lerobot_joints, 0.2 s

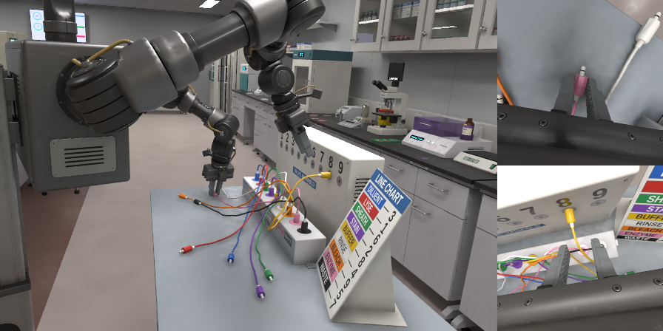R joints 121 15 -120 101 -70 -2 13, 614 -175 292, 44 -16 -88, -34 -94 0, 32. L joints 87 15 -130 58 -66 5 44, 623 332 16, 2 31 -95, 100 -6 0, 18. Torso joints 815. Base. Camera -117 -952 519, 55 79 -25, 83 -56 5
{"right_j1.pos": 120.5, "right_j2.pos": 14.6, "right_j3.pos": -119.7, "right_j4.pos": 101.2, "right_j5.pos": -70.4, "right_j6.pos": -2.5, "right_j7.pos": 12.9, "right_grip.pos": 29, "left_j1.pos": 87.0, "left_j2.pos": 15.2, "left_j3.pos": -129.5, "left_j4.pos": 58.2, "left_j5.pos": -66.0, "left_j6.pos": 4.7, "left_j7.pos": 44.2, "left_grip.pos": 16, "t1.pos": 815.1, "forward.pos": 0.0, "left.pos": 0.0, "turn_left.pos": 0.0}

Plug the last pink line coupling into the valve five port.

{"right_j1.pos": 120.5, "right_j2.pos": 14.6, "right_j3.pos": -119.7, "right_j4.pos": 101.3, "right_j5.pos": -70.4, "right_j6.pos": -2.5, "right_j7.pos": 12.9, "right_grip.pos": 29, "left_j1.pos": 87.0, "left_j2.pos": 15.2, "left_j3.pos": -129.5, "left_j4.pos": 58.3, "left_j5.pos": -66.0, "left_j6.pos": 4.6, "left_j7.pos": 44.2, "left_grip.pos": 0, "t1.pos": 815.1, "forward.pos": -0.1, "left.pos": 0.0, "turn_left.pos": 0.0}
